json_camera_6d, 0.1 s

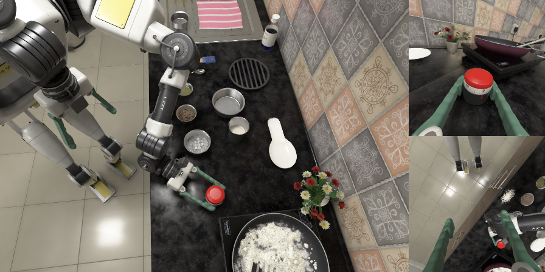R -292 -28 640, -2 45 89, 62 -69 37, 117. L 37 204 832, 84 54 4, -48 78 -41, 58. Camera 1761, 2 -45 -89
{"right": {"position": [-0.292, -0.028, 0.640], "rotation": [-0.781, -0.564, 0.269, 0.624, -0.689, 0.367], "gripper": 0.117}, "left": {"position": [0.037, 0.204, 0.832], "rotation": [0.248, -0.325, -0.913, -0.477, 0.779, -0.407], "gripper": 0.058}}

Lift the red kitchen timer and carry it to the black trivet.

{"right": {"position": [-0.292, -0.028, 0.640], "rotation": [-0.781, -0.564, 0.270, 0.625, -0.689, 0.367], "gripper": 0.087}, "left": {"position": [0.037, 0.189, 0.812], "rotation": [0.246, -0.298, -0.922, -0.493, 0.781, -0.384], "gripper": 0.049}}
